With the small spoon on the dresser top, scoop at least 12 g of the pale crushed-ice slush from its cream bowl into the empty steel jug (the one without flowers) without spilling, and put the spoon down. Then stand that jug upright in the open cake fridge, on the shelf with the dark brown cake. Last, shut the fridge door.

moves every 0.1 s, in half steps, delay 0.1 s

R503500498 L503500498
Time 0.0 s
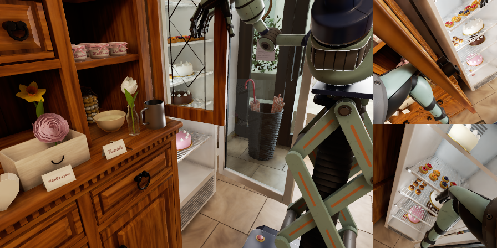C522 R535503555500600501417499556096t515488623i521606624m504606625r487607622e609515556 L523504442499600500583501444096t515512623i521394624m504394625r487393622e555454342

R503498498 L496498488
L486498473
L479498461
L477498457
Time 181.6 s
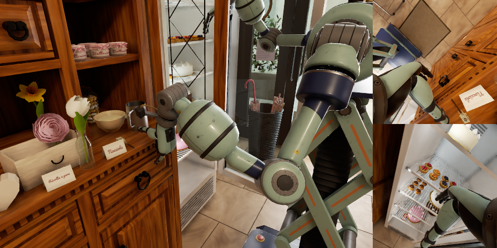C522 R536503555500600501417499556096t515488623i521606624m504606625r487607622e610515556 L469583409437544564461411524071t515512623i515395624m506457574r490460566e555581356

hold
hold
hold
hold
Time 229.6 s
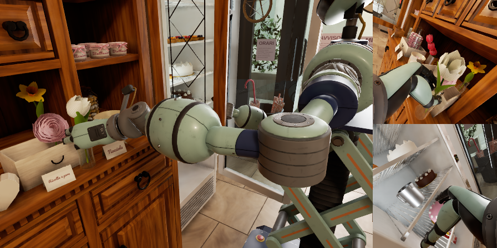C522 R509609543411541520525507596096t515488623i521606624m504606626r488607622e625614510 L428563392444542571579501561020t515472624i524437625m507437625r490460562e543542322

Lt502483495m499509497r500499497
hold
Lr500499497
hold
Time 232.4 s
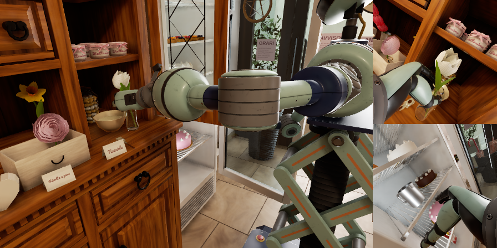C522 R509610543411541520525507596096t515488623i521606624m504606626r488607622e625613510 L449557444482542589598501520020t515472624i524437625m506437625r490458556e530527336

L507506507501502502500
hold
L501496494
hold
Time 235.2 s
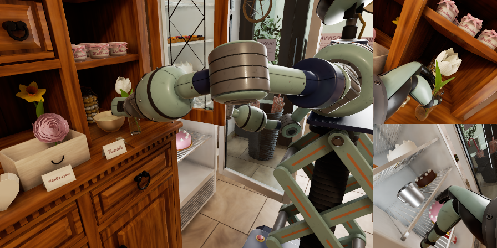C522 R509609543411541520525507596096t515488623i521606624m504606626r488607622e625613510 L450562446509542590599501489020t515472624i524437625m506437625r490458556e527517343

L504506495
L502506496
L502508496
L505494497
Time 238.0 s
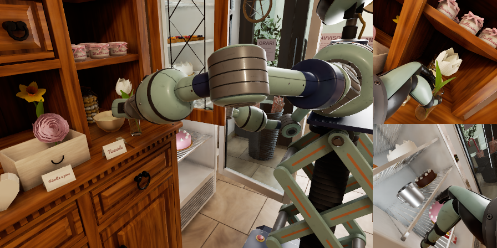C522 R509609543411541520525507597096t515488623i521606624m504606626r488607622e625613510 L450563446509542590599501489020t516472624i524437625m507438625r490457556e527519343

hold
hold
hold
hold
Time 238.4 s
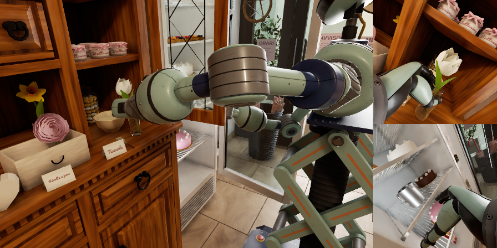C522 R509609543411541520525507597096t515488623i521606624m504606626r488607622e625613510 L450563446509542590599501489020t516472624i524437625m507438625r490457556e527519343

hold
hold
hold
hold
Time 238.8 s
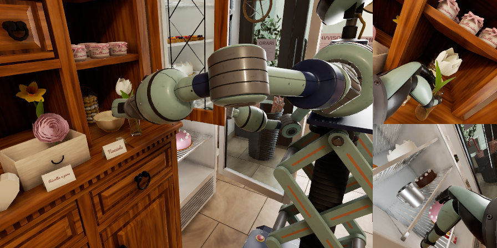C522 R509609543411541520525507597096t515488623i521606624m504606626r488607622e625613510 L450563446509542590599501489020t516472624i524437625m507438625r490457556e527519343

hold
hold
hold
hold
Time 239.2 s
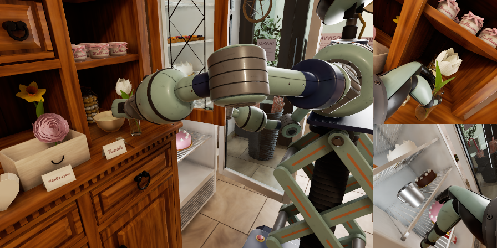C522 R509609543411541520525507597096t515488623i521606624m504606626r488607622e625613510 L450563446509542590599501489020t516472624i524437625m507438625r490457556e527519343

hold
hold
hold
hold
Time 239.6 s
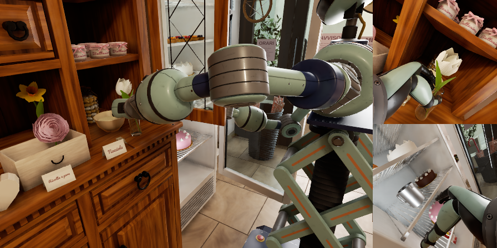C522 R509609543411541520525507597096t515488623i521606624m504606626r488607622e625613510 L450563446509542590599501489020t516472624i524437625m507438625r490457556e527519343

hold
hold
hold
hold
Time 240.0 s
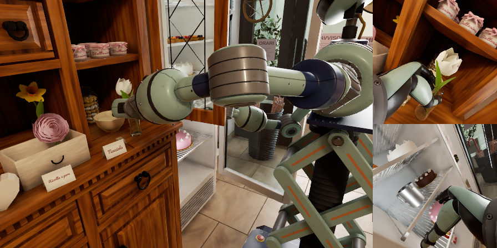C522 R509609543411541520525507597096t515488623i521606624m504606626r488607622e625613510 L450563446509542590599501489020t516472624i524437625m507438625r490457556e527519343

Lt500489498i499505499m500506498
L501496494t500497500i500501500m500501500
Lt500500499i500499500m500499500
Lt500500499
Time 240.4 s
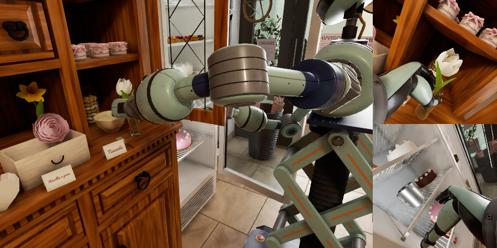C522 R509609543411541520525507596096t515488623i521606624m504606626r488607622e625613510 L450563446509542590599501490022t516473625i524436625m507437625r490457556e527519343

Lt500500499i500499500m500499500
Lt500501500i500499500m500499500
Lt500503500i500496500m500496500
Lt500507500i500493500m500491500r500502504
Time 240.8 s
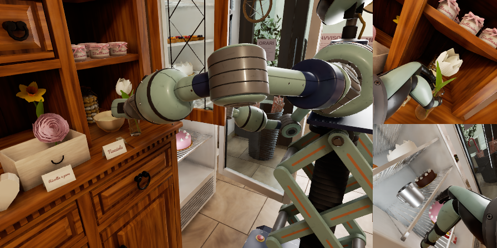C522 R509609543411541520525507596096t515488623i521606624m504606626r488607622e625613510 L450563446509542590599501489025t516475624i524434625m507436625r490457556e527519343

Lt500509500i500490500m500488500r500501505
Lt500510500i500489500m500488500r500501505
Lt500510500i500488500m499489500r500501505
Lr500501504
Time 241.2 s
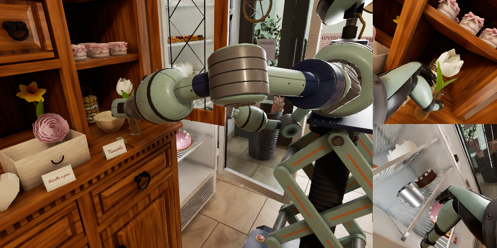C522 R509609543411541520525507597096t515488623i521606624m504606626r488607622e625613510 L450563446509542590599501489049t515486624i524422625m507421625r490458561e527519343

Lm500496500r500501503
Lr500501502
hold
hold
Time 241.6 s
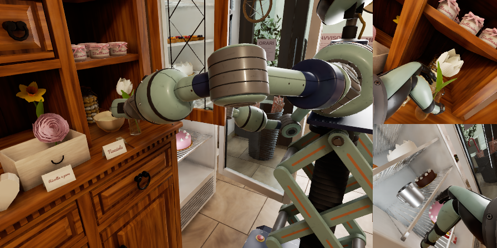C522 R509609543411541520525507596096t515488623i521606624m504606626r488607622e625613510 L450563446509542590599501489060t515491624i524416625m507416625r490460566e527519343

hold
hold
L503496483
L502494469
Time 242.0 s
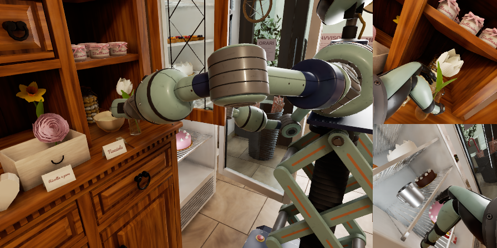C522 R509609543411541520525507597096t515488623i521606624m504606626r488607622e625613510 L450563446509542590599501489060t515491624i524416625m507416625r490460566e527519343

L500494451
L499494437
L508490425
L515488418
